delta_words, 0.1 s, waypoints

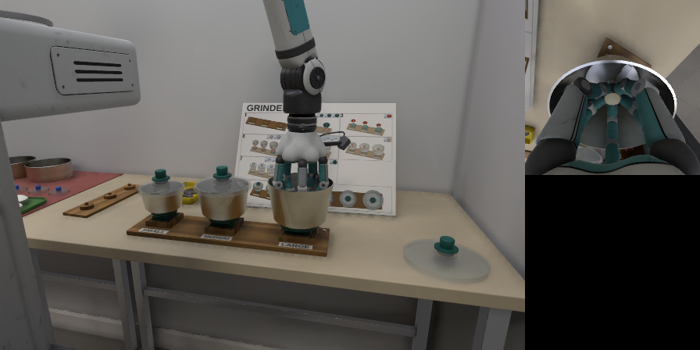R 78 249 684, 0 100 0, -63 0 -78, 22, tips 0 -18 146, 17 -6 146, 11 15 146, -12 16 147, -18 -6 146. Base. Camera 346, 0 27 96, 100 1 0

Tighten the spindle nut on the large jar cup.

R up 5 near 1 tipaway 0 close 1t500499500i501500500m500501500r500500499l499500500 B500500500
